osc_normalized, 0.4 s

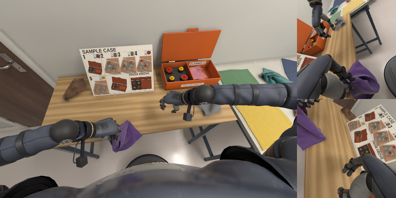R 380 -152 977, 0 0 -100, 61 79 0, 34, tips 15 22 124, 24 71 126, 6 71 125, -10 40 66, -22 39 59. L 278 127 973, 0 0 -100, -33 95 0, 0, tips 16 -33 124, 25 -48 125, 6 -46 125, -10 -43 56, -22 -42 51. Base. Head -8 58. Camera 118 -10 1526, 52 -7 -85, -14 -99 0

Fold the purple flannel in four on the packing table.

[-0.022, 0.005, -0.020, 0.000, 0.001, 0.057, 0.28, 0.000, 0.000, 0.000, 0.000, 0.000, 0.000, 0.000, 0.000, 0.000, 0.000, 0.000, 0.000, 0.000, 0.000, 0.000, -0.041, 0.012, -0.021, 0.000, -0.005, -0.095, 1.00, 0.000, 0.000, 0.000, 0.000, 0.000, 0.000, 0.000, 0.000, 0.000, 0.000, 0.000, 0.000, 0.000, 0.000, 0.000, 0.000, 0.000, 0.000, 0.000, 0.000]
